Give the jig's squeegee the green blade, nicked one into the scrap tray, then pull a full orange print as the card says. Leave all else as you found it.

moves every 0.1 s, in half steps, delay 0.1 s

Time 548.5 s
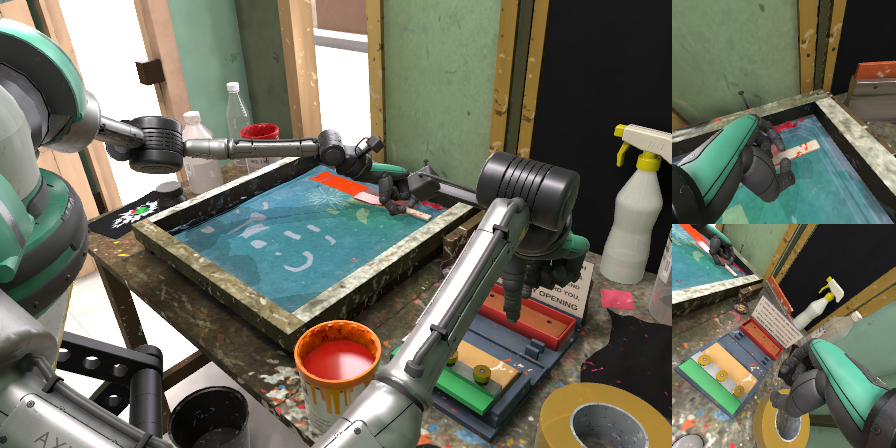C531 R551601368500600500557500582018t515523624i515570626m506543574r490540566l478539559e485579289 L531641494537588469431503428004t518467607i518440609m507455562r490457556l478458551e414587474

hold
L500502500
hold
L498504499
L498504499
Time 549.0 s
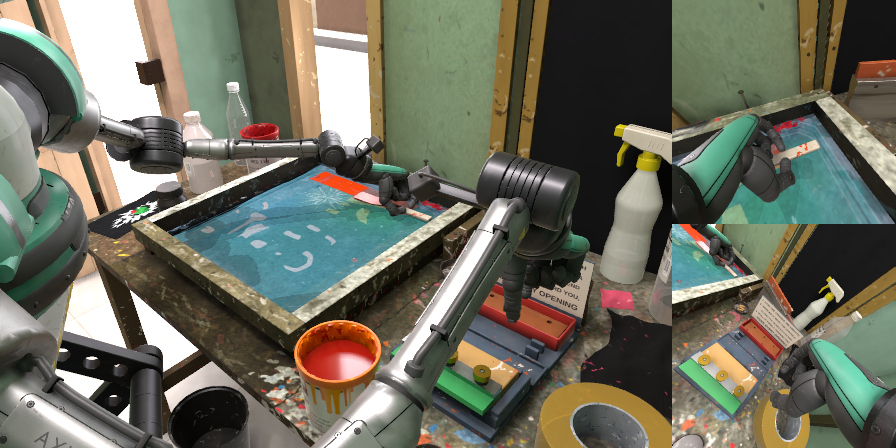C531 R551602368500600500557500582018t515523624i515570626m506543574r490540566l478539559e485579289 L531641494537588469431503428004t518467607i518440609m507455562r490457556l478458551e414588474

L500504500
L500504500
L500498500
hold
hold
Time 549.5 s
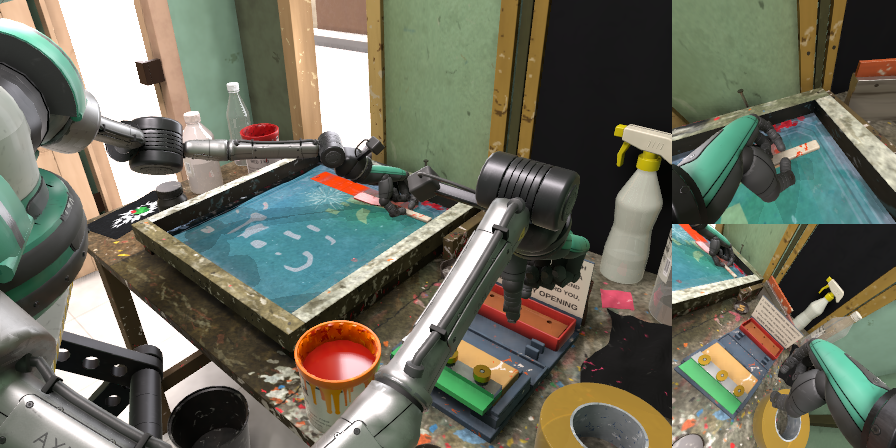C531 R551601368500600500557500582018t515523624i515570626m506543574r490540566l478539559e485579289 L531642494537588469431503428004t518467607i518440609m507455562r490457556l478458551e414588474

hold
hold
hold
L500500500
Lt500490495i502510495
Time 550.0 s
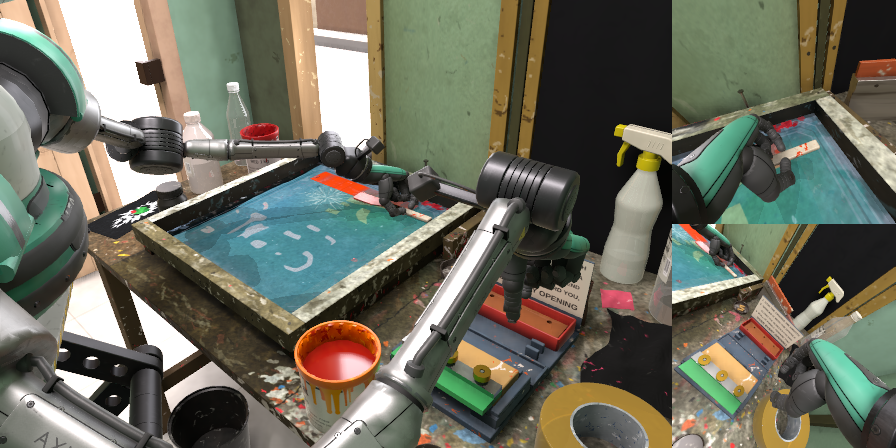C531 R551601368500600500557500582018t515523624i515570626m506543574r490540566l478539559e485579289 L531641494537588469431503428004t518467607i518440609m507455562r490457556l478458551e414588474

Lt500496498i501504498
Lt500501500i500499500
hold
Lt500502500i499498500
Lt500503500i499497500
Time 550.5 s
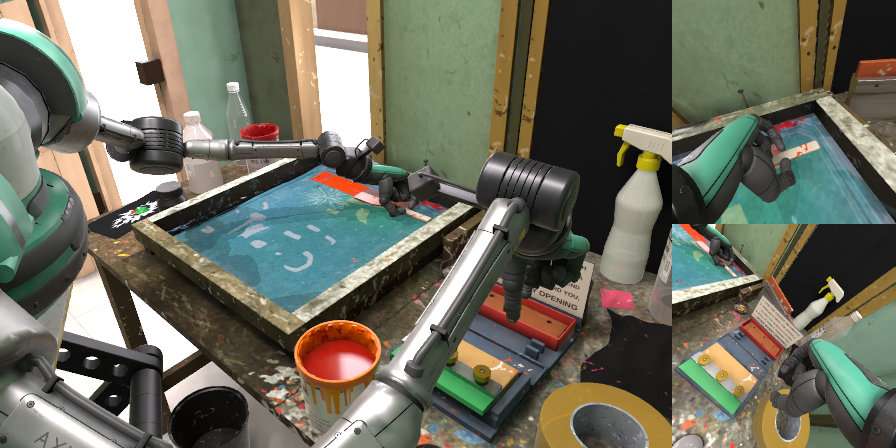C531 R551602368500600500557500582018t515523624i515570626m506543574r490540566l478539559e485579289 L531641494537588469431503428005t518467607i518440609m507455562r490457556l478458551e414588474

Lt500506501i499494500m500501502r500501502l500501501
Lt499505500i499494499m500501507r500503503l501502503
Lm500501508r500502507l501502505
Lm500501507r500500505l500501504
Lt500501500m499500505r500500503
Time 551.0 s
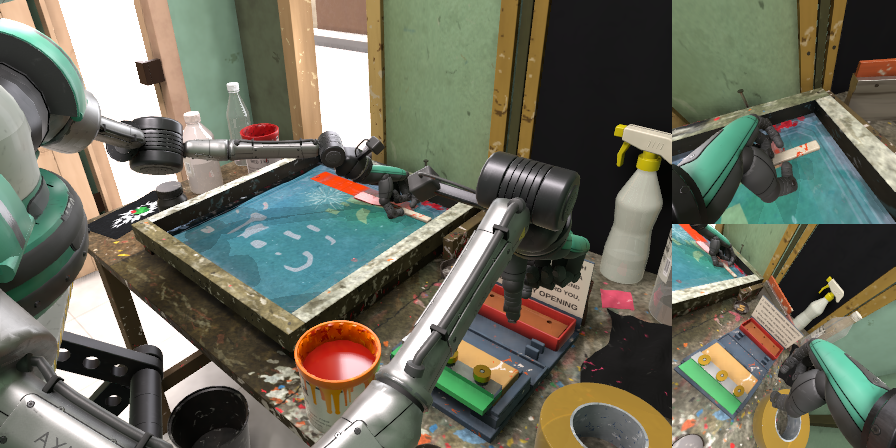C531 R551602368500600500557500582018t515523624i515570626m506543574r490540566l478539559e485579289 L531642494537588469431503428014t517473607i517433608m507456568r490459560l479460554e414588474

L500498500r500500502l500500502
Lm500500502r500500502
L500496500r500500502l501500502
L500496500r500500502
L500494500507500506500l500500502
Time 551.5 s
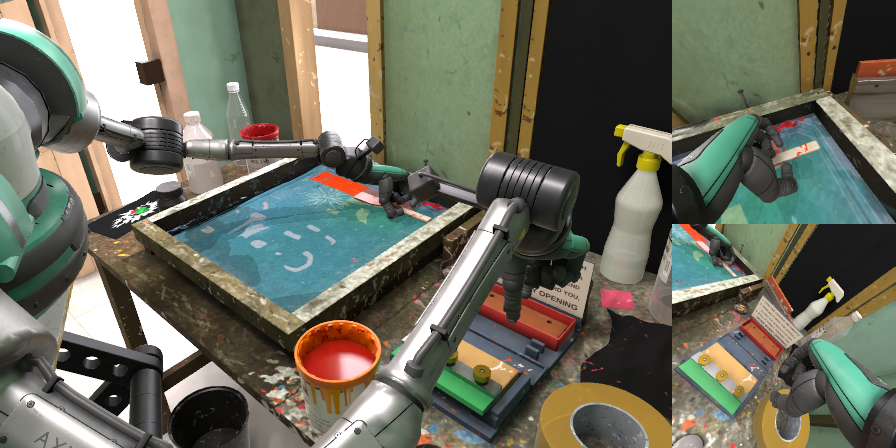C531 R551602368500600500557500582018t515523624i515570626m506543574r490540566l478539559e485579289 L531641494537588469431503428015t517474607i517432608m506457574r490459564l478461558e414588474

L498492499513500512500r500501501
L501490498520502523500r500501501l500500501
L501490498526500531500
L501490496530500534500
L501492498530500534500
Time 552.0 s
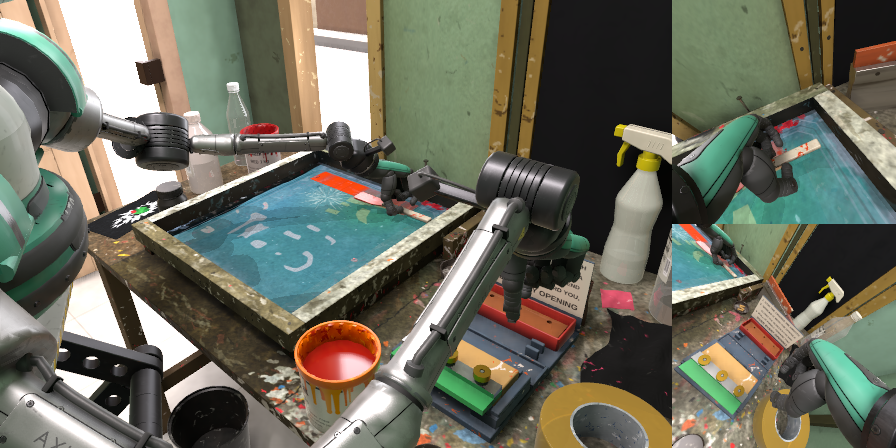C531 R551601368500600500557500582018t515523624i515570626m506543574r490540566l478539559e485579289 L531640494523596481430502428015t517474607i517432608m506457574r490460566l478461560e418586473

L501494498525500528500
L500496500518500522500
L500498500511500514500
hold
hold
